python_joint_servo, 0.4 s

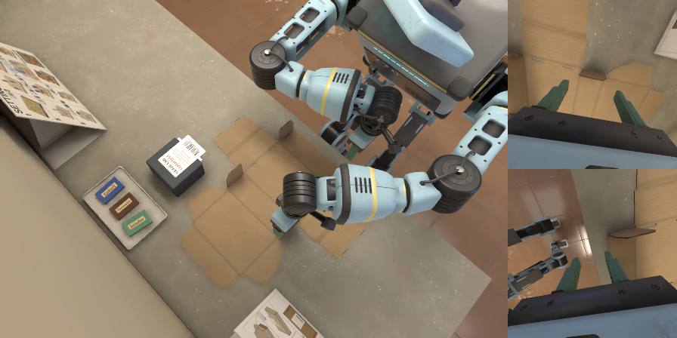R joints 117 4 -85 117 82 -99 22, 341 47 73, 10 0 -99, 99 0 10, 45. L joints 131 7 -99 55 -79 89 -43, 638 57 107, -1 1 -100, 100 -1 -1, 83. Torso joints 322. Base. Camera 891 161 1039, -28 -27 -92, -70 71 1
right.servo_j([2.050, 0.069, -1.486, 2.047, 1.429, -1.724, 0.391])
right.gripper.move(0.045)
left.servo_j([2.287, 0.117, -1.729, 0.956, -1.372, 1.548, -0.753])
left.gripper.move(0.083)
torso.move(0.322)
base.move(0.000, 0.000, 0.000)

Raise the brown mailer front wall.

right.servo_j([2.028, 0.028, -1.516, 1.976, 1.387, -1.700, 0.373])
left.servo_j([2.192, 0.150, -1.761, 1.001, -1.428, 1.445, -0.749])
